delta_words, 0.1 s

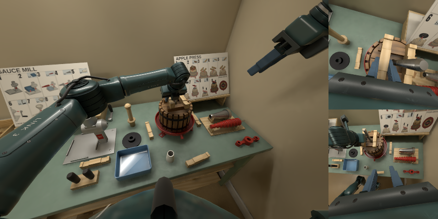R 266 109 313, -24 87 43, 87 0 49, 35. L 29 332 489, -13 87 48, 97 0 25, 23. Base. Head 0 40. Camera 563, 0 64 77, 100 0 0

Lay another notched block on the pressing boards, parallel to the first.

R right 0 L down 7 tipaway 0 close 23 E499500
